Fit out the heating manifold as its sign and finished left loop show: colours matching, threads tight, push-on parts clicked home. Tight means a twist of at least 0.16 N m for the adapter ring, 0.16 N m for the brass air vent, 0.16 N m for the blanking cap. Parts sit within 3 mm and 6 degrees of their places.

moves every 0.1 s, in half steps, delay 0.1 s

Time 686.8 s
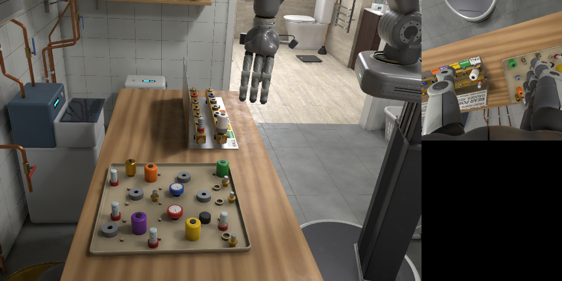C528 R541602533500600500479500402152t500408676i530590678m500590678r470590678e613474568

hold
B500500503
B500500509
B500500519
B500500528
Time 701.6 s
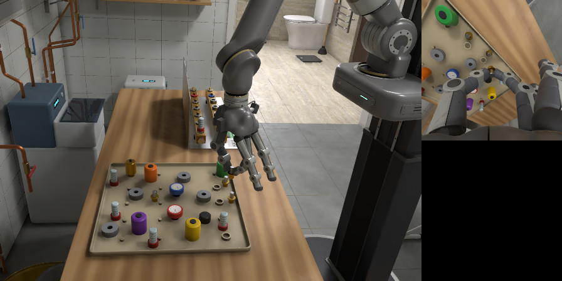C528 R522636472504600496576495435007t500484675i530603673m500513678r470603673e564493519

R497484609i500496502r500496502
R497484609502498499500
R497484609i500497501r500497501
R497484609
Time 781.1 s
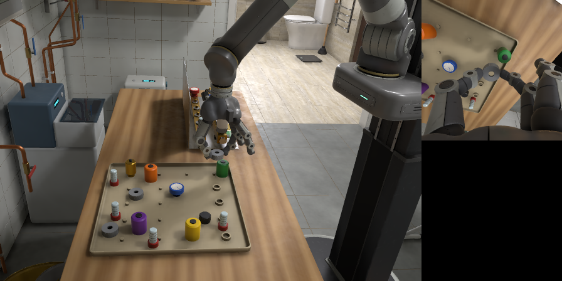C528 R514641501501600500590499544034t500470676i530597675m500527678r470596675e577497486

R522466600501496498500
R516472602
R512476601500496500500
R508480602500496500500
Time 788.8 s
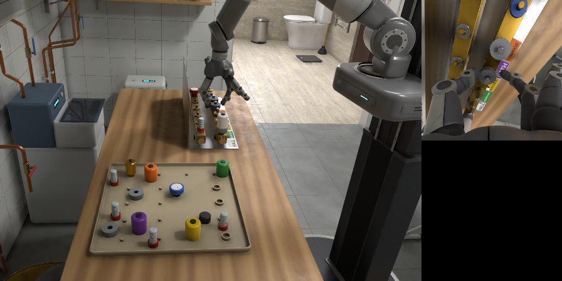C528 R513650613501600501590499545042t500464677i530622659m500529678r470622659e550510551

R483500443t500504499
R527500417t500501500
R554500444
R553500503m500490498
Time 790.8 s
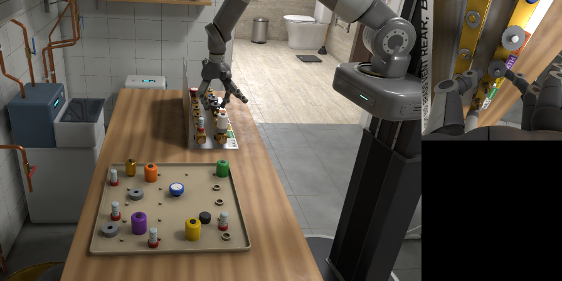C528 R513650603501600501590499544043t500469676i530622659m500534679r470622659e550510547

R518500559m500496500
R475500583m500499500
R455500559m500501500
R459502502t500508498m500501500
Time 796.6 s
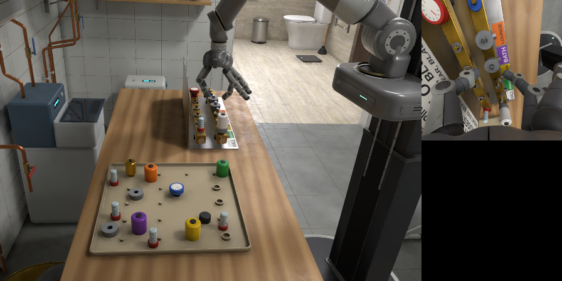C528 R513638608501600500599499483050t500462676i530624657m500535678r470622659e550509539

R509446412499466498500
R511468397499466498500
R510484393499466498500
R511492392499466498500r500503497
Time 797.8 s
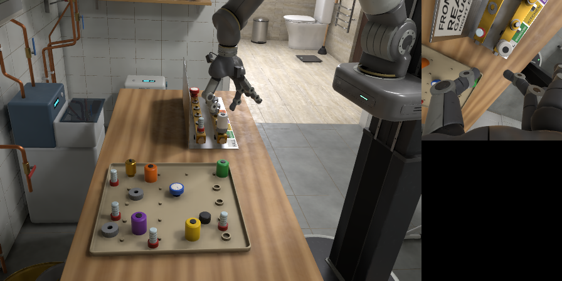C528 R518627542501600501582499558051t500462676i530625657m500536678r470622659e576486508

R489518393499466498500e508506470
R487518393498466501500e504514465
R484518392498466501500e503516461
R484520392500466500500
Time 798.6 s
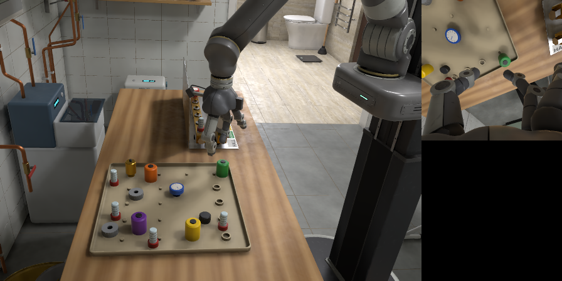C528 R512635495501600502541498591051t500462676i530625657m500536678r470622659e578493490

R485524394498466501500
R483526394498466501500
R482532399500466500500
R485540402498466501500
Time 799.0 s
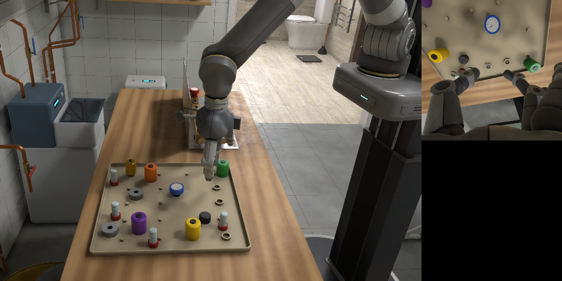C528 R509640471501600502516498599051t500462676i530625657m500536678r470622659e577501481

R488550418499468502500
R490554438499474502500
R493548464498480501500
R497538489498486501500
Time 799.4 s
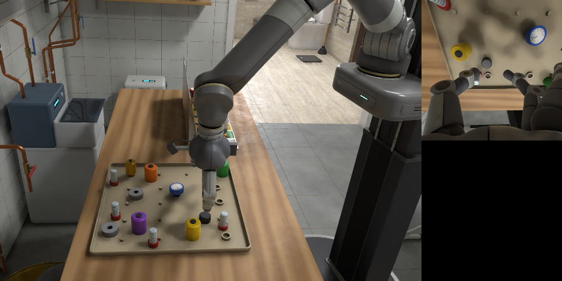C528 R506651453500600502492498600051t500462676i530625657m500536678r470622659e574513473

R500520500
R501506502
hold
hold
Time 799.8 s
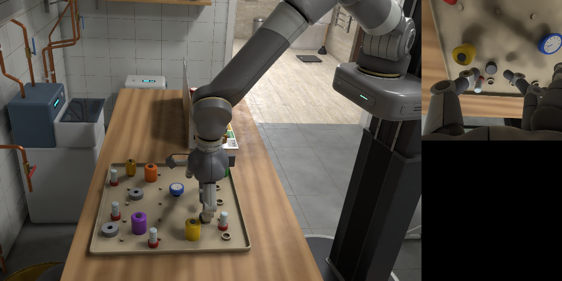C528 R506656451500600502486498599051t500462676i530625657m500536678r470622659e572516473

hold
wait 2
R498498501
hold
hold
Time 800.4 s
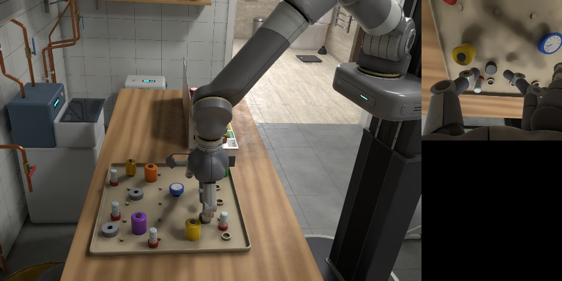C528 R506656451500600502486498599051t500462676i530625657m500536678r470622659e572516473

hold
R502510501t500505500m500496500r500502498
R504520501
R504526501m500496500
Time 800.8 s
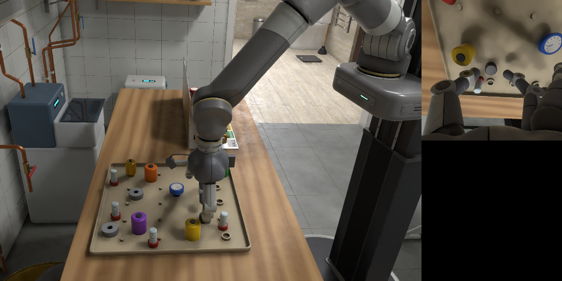C528 R506657452500600502486498599048t500464676i530625657m500534678r470622660e571517473

R502524499t500505500m500496500r500503497
R500518500t500505500m500496500
R500510500m500496500
Rt500504500m500496500
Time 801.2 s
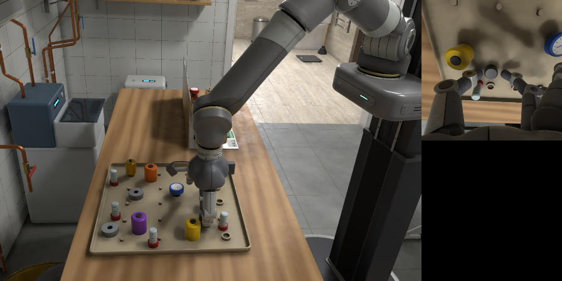C528 R506662451500600502486498599037t500469676i530625657m500529678r470621661e570520472

Rt500504500m500496500
R500500500t500504500m500496500
Rt500504500m500496500
Rt500504500m500496500
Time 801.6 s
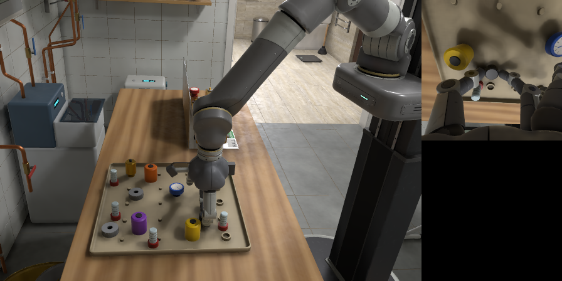C528 R506662451500600502486498599028t500473676i530625657m500525678r470621661e570520472

Rt500501500m500499500
Rt500505498i500496504m500492497r500502498
R500498500t500509497i500493506m500485495r500498502
R500496500t500510496i500493506m500484494r500494505
R500488500t500511497i500492506m500483495r500493506
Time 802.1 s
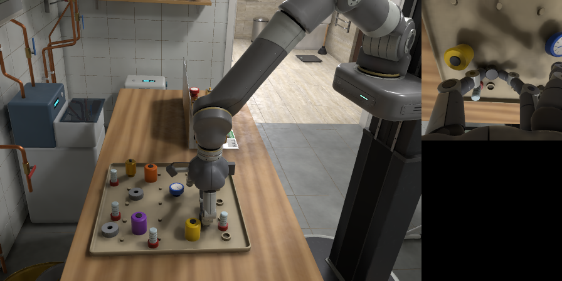C528 R506662451500600502486498599025t500475675i530620661m500523677r470619662e570520472

R501480504i500492506r500492506
R501464516500504500500i500492506r500494504
R501452537500508500500i500492505m500484494r500495503
R501450566500512500500i500492505r500496503
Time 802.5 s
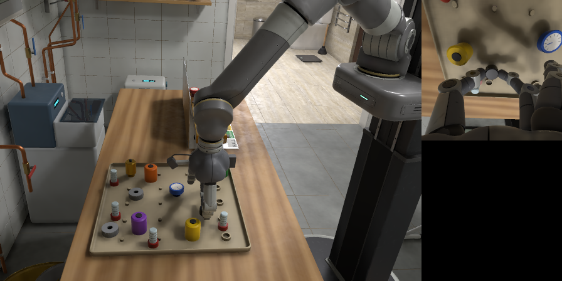C528 R506656454500600502488498599024t500475676i530611668m500523678r470610669e571516473

R502454589500516500500i500492505r500495503
R503460599499516498500i500492505
R502462604501516498500r500499501
R503466606502516499500r500498501
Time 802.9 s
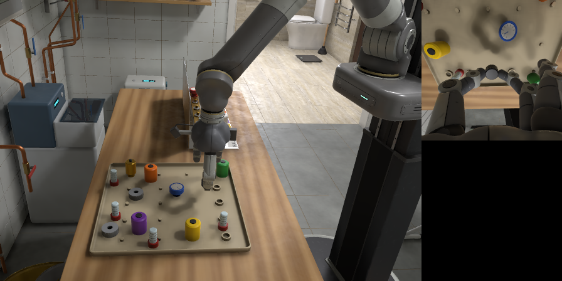C528 R507646473500600501499499600024t500475676i530601674m500523678r470604672e572505482

R502468604500516500500
R502468604500514500500r500500499
R501468606501514498500r500499500
R503470606501516498500r500497501
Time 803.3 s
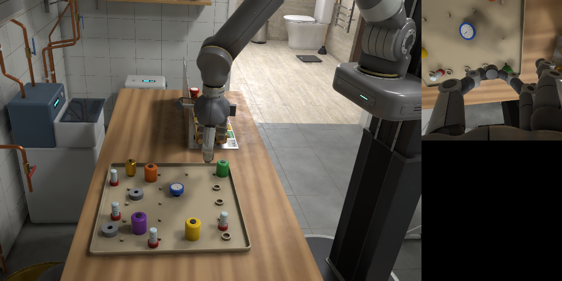C528 R507639497499600501511499599024t500475676i530599675m500523678r470603673e572496493

R502470604502516499500r500494503
R503470606502516499500e500476554
R503472606500516500500r500495502e498480555
R501474606500516500500e498484549
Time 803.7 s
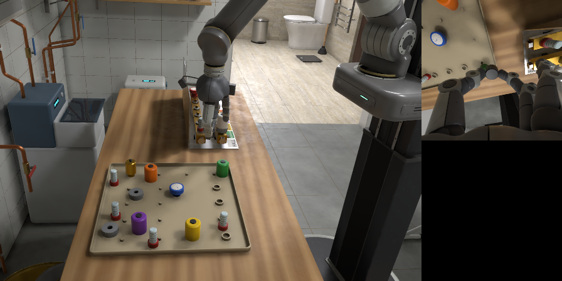C528 R508633520500600502523499597024t500475676i530599675m500523678r470598675e572490504

R503476606502514499500
R503480606502514499500
R501482606500516500500
R499484609500516500500
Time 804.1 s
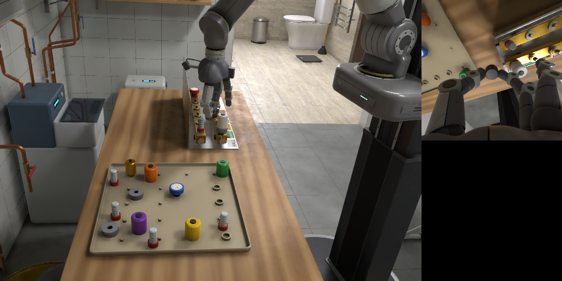C528 R508628543500600502534498594024t500475676i530599675m500523678r470595676e571487515

R501486608502516499500
R503490608502516499500
R501494606500514500500
R499496609500514500500
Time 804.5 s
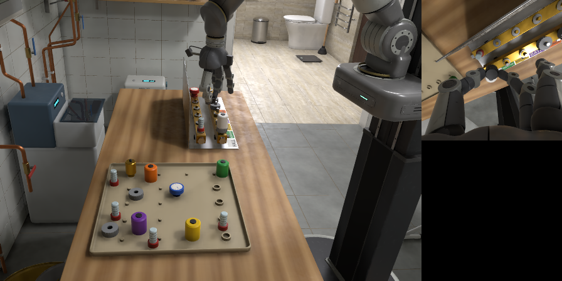C528 R508625567500600502545498589024t500475676i530599675m500523678r470595676e568488525

R500498611500516500500
R501498608500516500500
R502500610502516499500
R502500610502516501500
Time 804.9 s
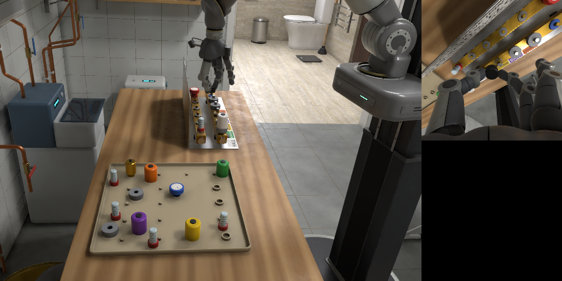C528 R508624591501600501555498583024t500475676i530599675m500523678r470595676e563492536

R501500608501516502500
R501500608500516500500
R501500608500516500500
R499502609501514502500
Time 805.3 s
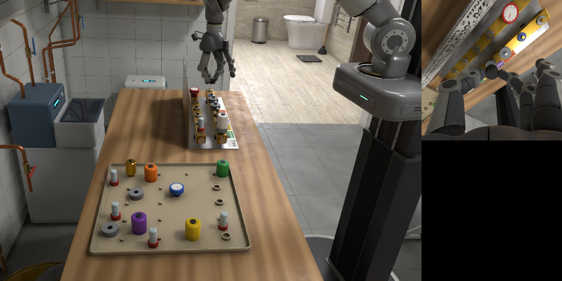C528 R508625615502600501565498576024t500475676i530599675m500523678r470595676e559499549

R501502608502514501500
R501508608502516501500
R500516604501516502500
R499530602500516500500
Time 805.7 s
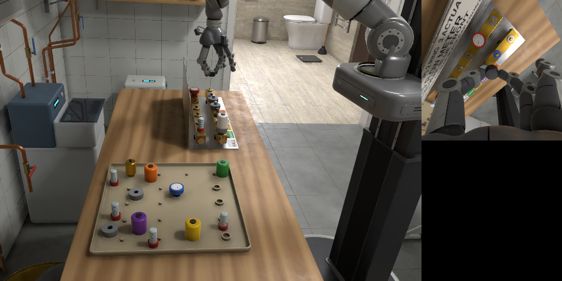C528 R508626639501600501574498568024t500475676i530599675m500523678r470595676e555509563

R501544594501514502500
R500560569502514501500
R500566542502512501500
R499558517502508501500
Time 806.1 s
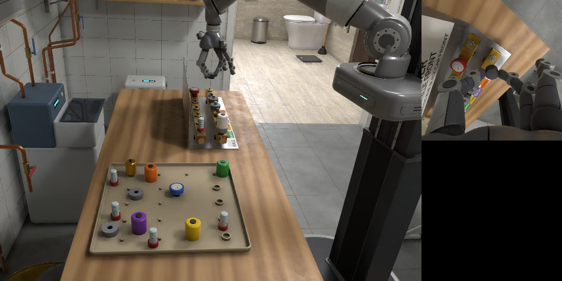C528 R508637657502600501581498559024t500475676i530599675m500523678r470595676e553525578

R499540504501506502500
R499518498
R501506498
R499500498
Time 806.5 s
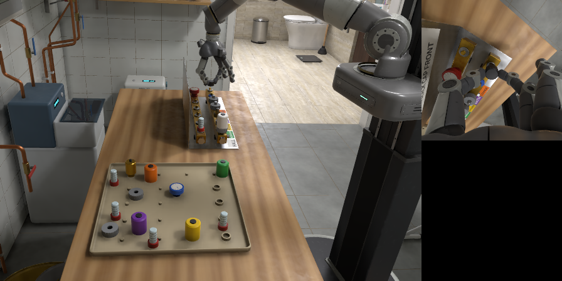C528 R508644659501600501583498556024t500475676i530599675m500523678r470595676e552531582

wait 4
R499500498
hold
hold
hold
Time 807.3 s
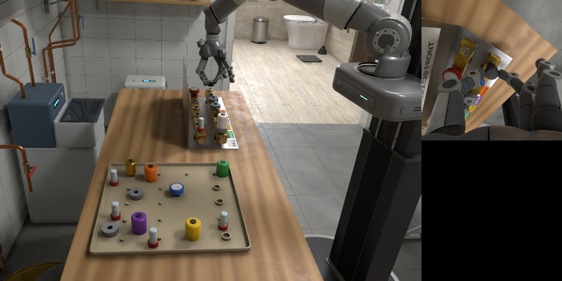C528 R508644658501600501583498556024t500475676i530599675m500523678r470595676e552531581

R500502500
R500506500
R500510500
R500512500501500498500
R500510500
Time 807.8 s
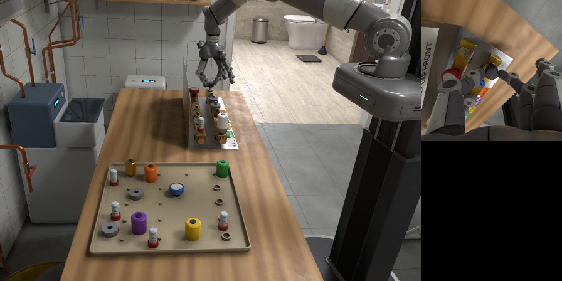C528 R508646658502600501583498556024t500475676i530599675m500523678r470595676e552532582

R498510499
R500510500500504500500
R502508499500516500500
R500502500500528500500
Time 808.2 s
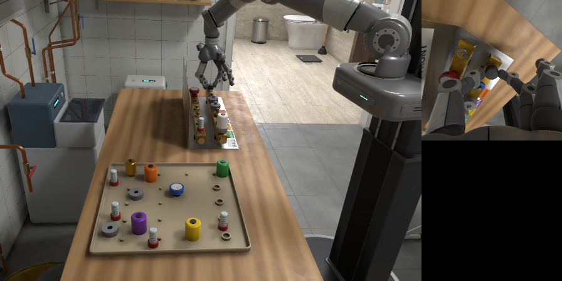C528 R508648658502600501584497554024t500475676i530599675m500523677r470595676e551534582

R500500500500536500500
R500500500500538500500
R500500500500536500500
R500500500500532500500
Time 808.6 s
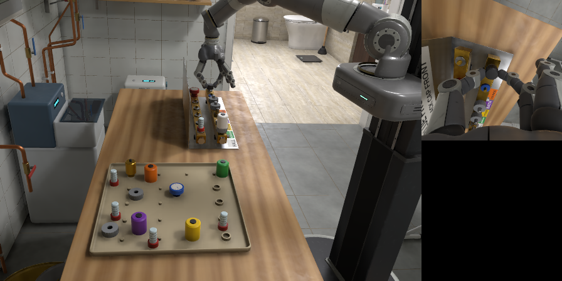C528 R508648658503600500595497530024t500475676i530599675m500523677r470595676e550536581

R499500498500520500500
hold
hold
R492504521500484500500t500508497m500488496
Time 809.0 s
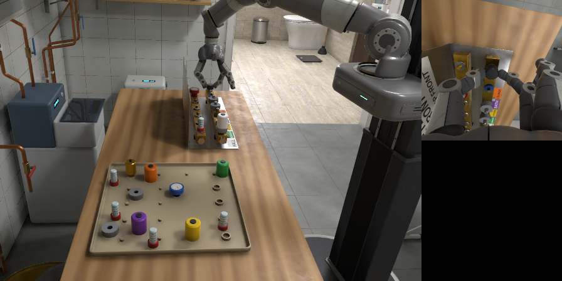C528 R508648658503600500598497518024t500475676i530599675m500523677r470595676e550537580

R480506539501470502500t500503499m500496499
R472504531501464502500t500498500m500499500
R472504498501466502500m500504501
R497498457501478502500t500495501i500512493r500513493
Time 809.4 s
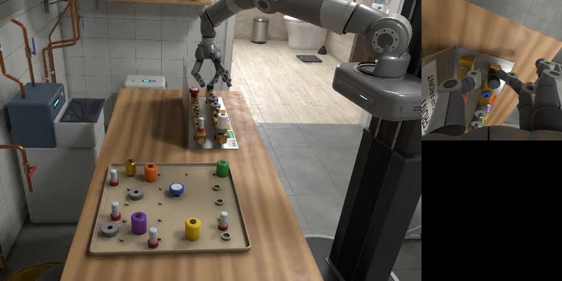C528 R504649663502600500592498538020t500477675i530599675m500521677r470595676e552542586

R524498428i500515491r500517491
R544500437i500513491r500516490
R552498478i500509493m500491498r500511493
R538498530i500507494r500509494
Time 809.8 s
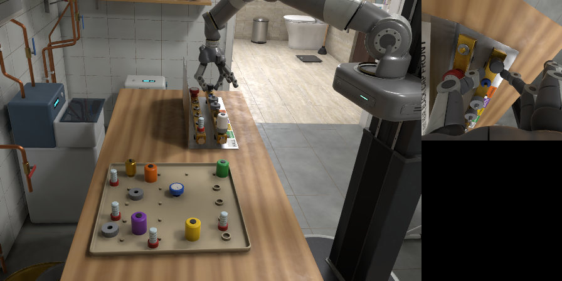C528 R509649652501600501590499544030t500474675i530613667m500527678r470611667e550532578

R500502569i500508494m500499500r500509494
R466502573i500506495r500506495
R457502544i500504497
R458502492t500506499r500503497
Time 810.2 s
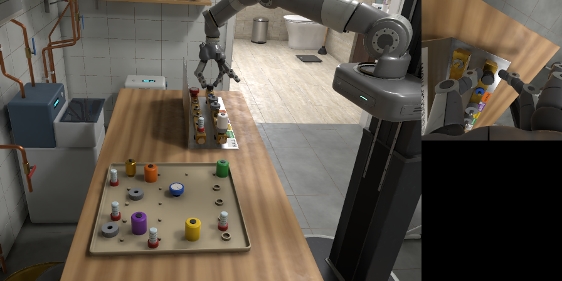C528 R507649664502600500590498544031t500470676i530621660m500525678r470620661e552538585

R486496446t500502500i500502498r500503497
R519498423r500503497
R541500442
R550498485i500504496m500491498r500503497
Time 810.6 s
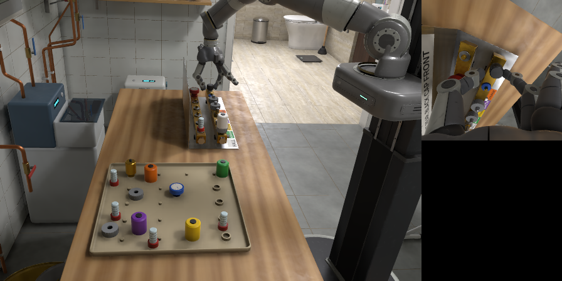C528 R507649654501600501590499544033t500473676i530621660m500530679r470618663e550535580

R534500536i500503497m500497499r500503497
R496502570r500503497
R465502571r500504496
R455504539i500503497m500501500
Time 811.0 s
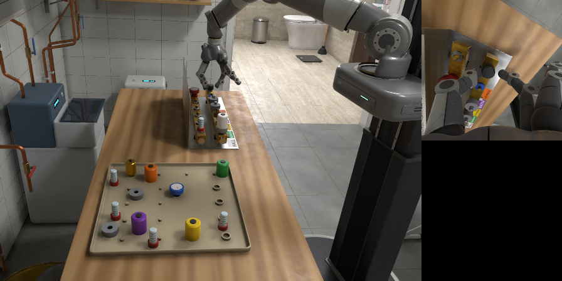C528 R509649661501600500589499545034t500467677i530620662m500524678r470615665e552534582

R458502485t500505498r500506495
R488496441t500502499i500503497
R521496425i500503497
R544500445i500503497m500494499r500505496
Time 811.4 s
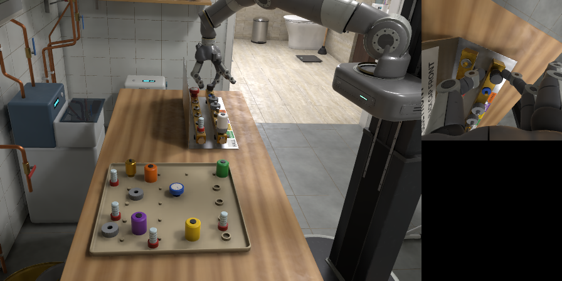C528 R505649658502600501590498544037t500473675i530618663m500533679r470617664e551538583

R552500491i500503497m500490498r500505496
R530502539i500505496m500496499r500505496
R490502572m500499500r500505496
R462500570t500501500i500506495
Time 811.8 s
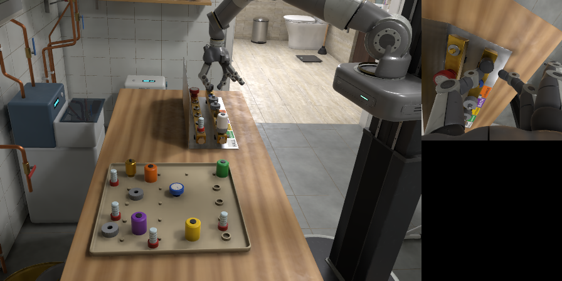C528 R511649657501600500590499544032t500469676i530618663m500524678r470622660e552531580

R456502534t500506499i500505496
R461500480i500504496
R490496440
R523498424
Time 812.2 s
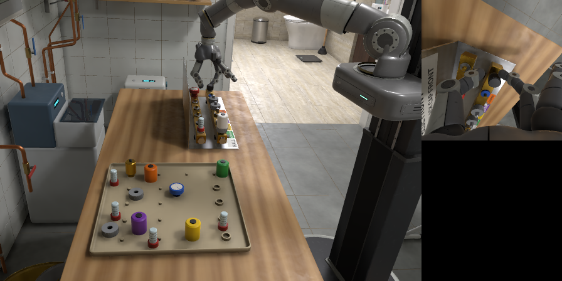C528 R504649661502600501590498544031t500472676i530623658m500527679r470624657e552541585

R545502447
R550500493m500491498
R528500544m500497499
R489502574m500499500
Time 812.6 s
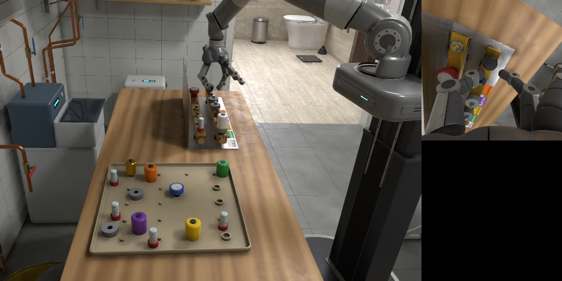C528 R513649655501600501590499544029t500473676i530624657m500525678r470625657e551530578

R462500568m500501500
R454502528
R463500475
R496498437
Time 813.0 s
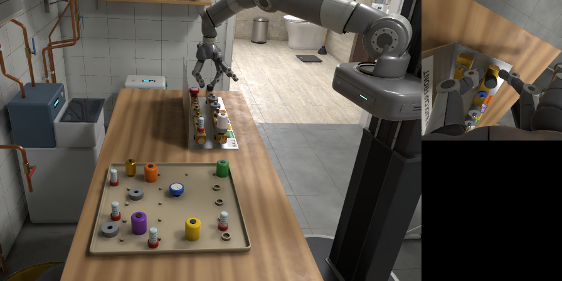C528 R504649663502600500590498544030t500472676i530625657m500525678r470625657e552541587

R526498425
R546502451m500492499
R550498500m500491498
R523500549m500497499
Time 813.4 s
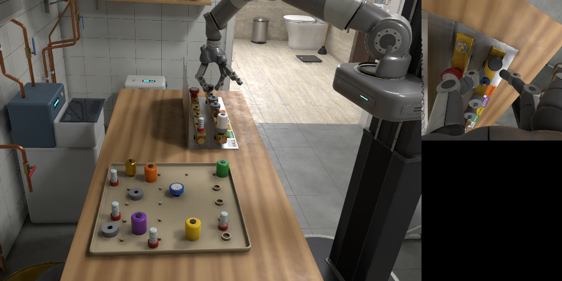C528 R511649653501600501590498544030t500473676i530625657m500526678r470625657e550531577

R485502575
R461502564m500501500
R453504525
R465498473t500504499
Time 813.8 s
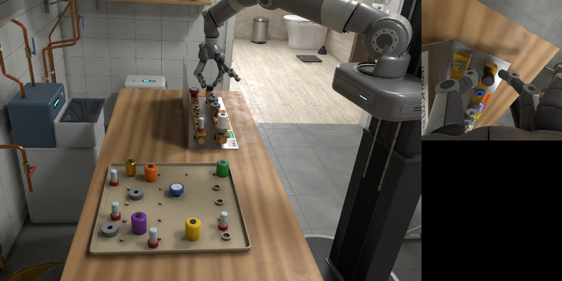C528 R506649664502600500590498544030t500471676i530625657m500524678r470625657e553539586

R501496435t500501500
R530498426
R547502455m500493499
R547500505m500493499
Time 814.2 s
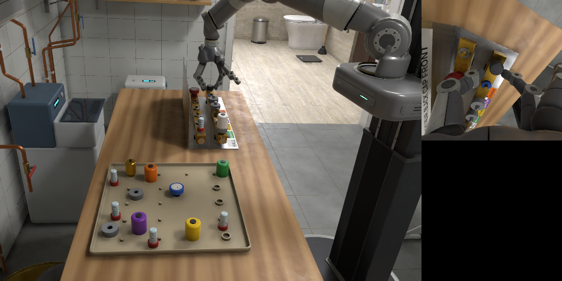C528 R508649653501600501590499544032t500473676i530625657m500528678r470625657e550533579

R520502552m500498500
R481500577
R463500563
R458504521t500507498
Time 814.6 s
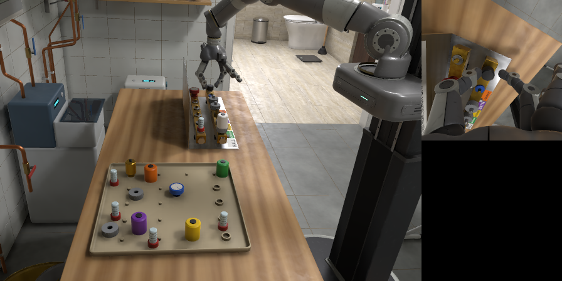C528 R509649663501600501590498544034t500468677i530625657m500525678r470625657e552535584

R474500470t500504499
R507496433t500501500
R528496433502496501500
R519500473500484500500
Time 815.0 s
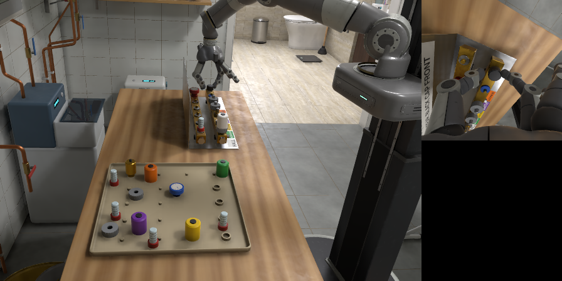C528 R507649656501600501590498544034t500473676i530625657m500530679r470625657e551536582

R505500524499474498500m500495499
R500504534498480499500m500498500
R499502517
hold
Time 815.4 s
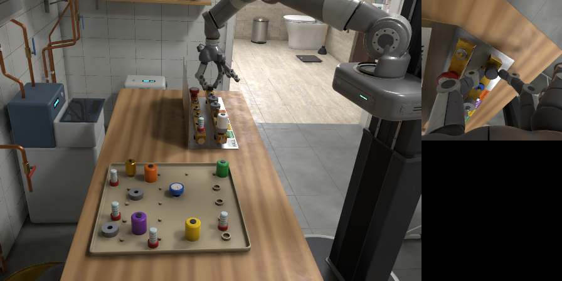C528 R508649659501600500583499556029t500472676i530625657m500525678r470625657e552534582

R499498498m500501500
hold
hold
R500498500500502500500t500506500m500494500
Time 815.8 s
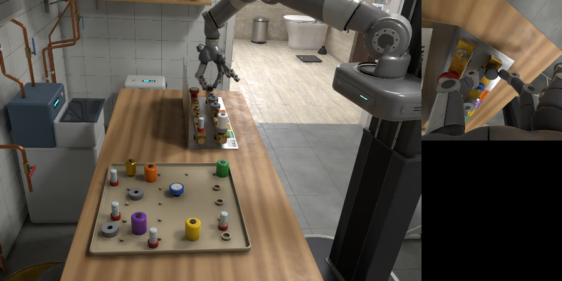C528 R508649659501600501583499556030t500472676i530625657m500525679r470625657e552534583

hold
R500500500500504500500t500503500m500499500
R500500500502504499500t500511496i500497503m500483493r500497503
R502502499502506499500t500521491i500493506m500467484r500494506
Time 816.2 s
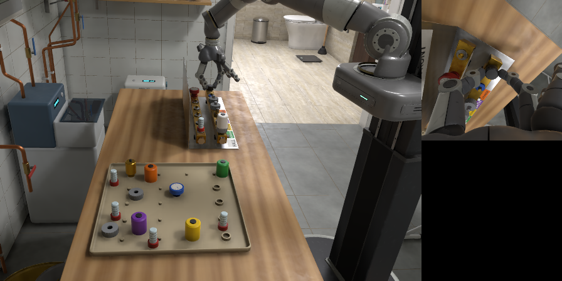C528 R508649658501600501584498554026t500475677i530625657m500524679r470625657e552534583

R502500499500510500500t500529486i500493506m500456476r500493506
R500500500500522500500i500492506r500492506
R500498500500532500500t500529487i500492506r500492506
R502498499500536500500i500492506r500492506
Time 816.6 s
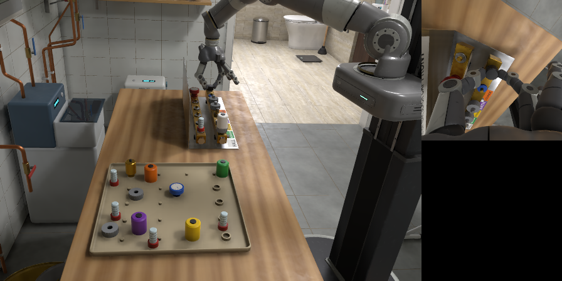C528 R508649658502600501590498544023t500476676i530616664m500522678r470616664e551535582

R502498499500536500500i500492505r500492505
R502498499500528500500i500492505r500492505
R502498499500518500500i500492505r500492505
R502498499500514500500i500492505r500492504
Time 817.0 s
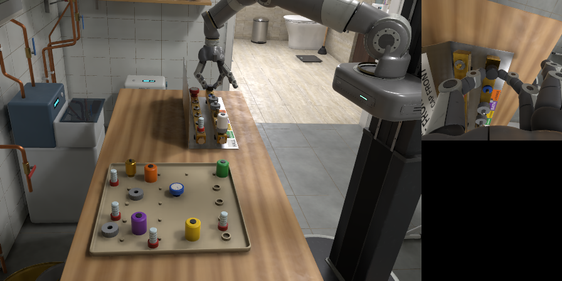C528 R508649658502600500597498523023t500476676i530606671m500522678r470606671e550536581

R502498499500514500500
R502498499500514500500
R502498499500514500500i500498501r500495502
R502498499500514500500
